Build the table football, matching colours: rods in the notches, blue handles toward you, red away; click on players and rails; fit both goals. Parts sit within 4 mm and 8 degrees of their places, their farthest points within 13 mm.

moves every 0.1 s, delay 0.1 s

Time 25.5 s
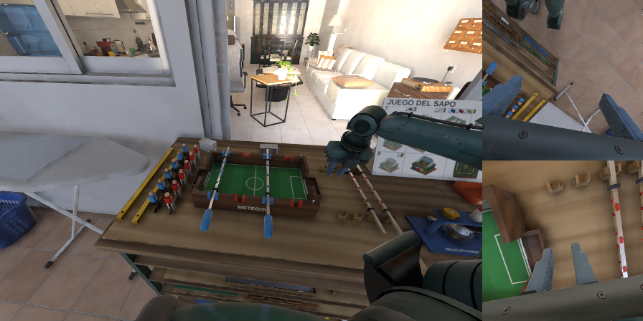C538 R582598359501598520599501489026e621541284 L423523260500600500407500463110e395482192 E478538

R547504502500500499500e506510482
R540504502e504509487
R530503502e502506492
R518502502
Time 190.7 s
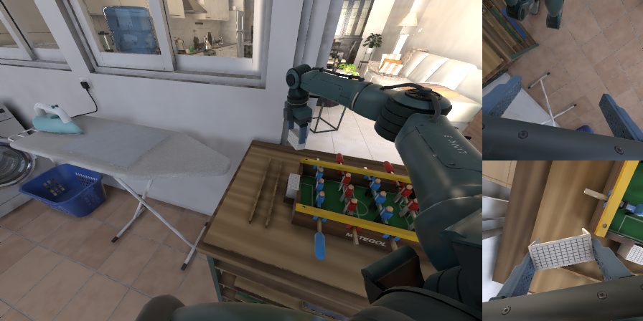C538 R553582393516599504518501402076e579532325 L423523260500600500407500463110e395482192 E478538

R516499486500519500500
R515500487500519500500
R515500487500518500500
R515499486500518500500e515498492
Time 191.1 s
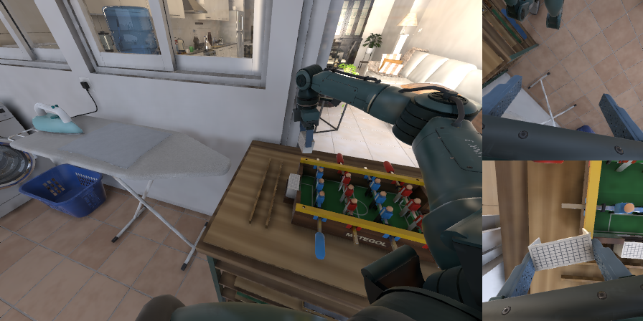C538 R560581387516599499490501401076e586532322 L423523260500600500407500463110e395482192 E478538

R516499486500518500500e516497490
R516500487500518500500
R516501487499519500500
R515499487500519501500
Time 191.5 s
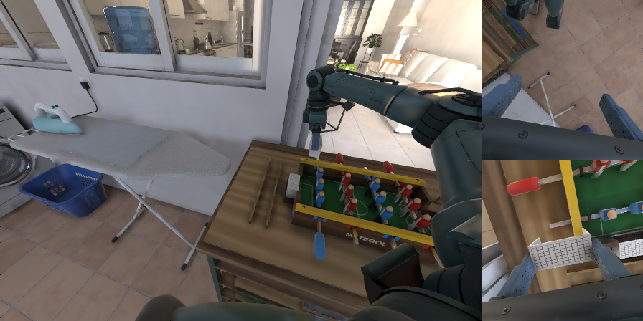C538 R567581382515599495462501407076e593532318 L423523260500600500407500463110e395482192 E478538

R515499486500518500500
R515499486500518500500
R515500487500518500500
R515500487499519500500
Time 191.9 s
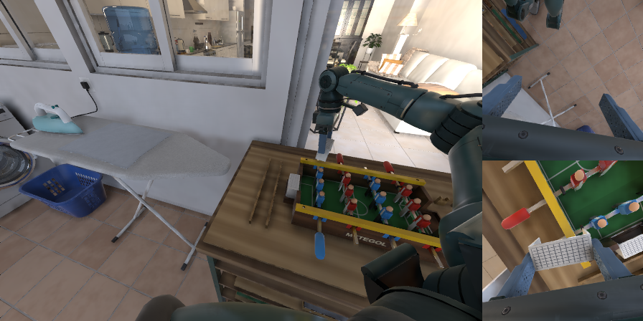C538 R573581376513599491438501421076e599533313 L423523260500600500407500463110e395482192 E478538

R515500486499519500500
R515500486500518500500
R515500487500518500500
R515499487500518500500
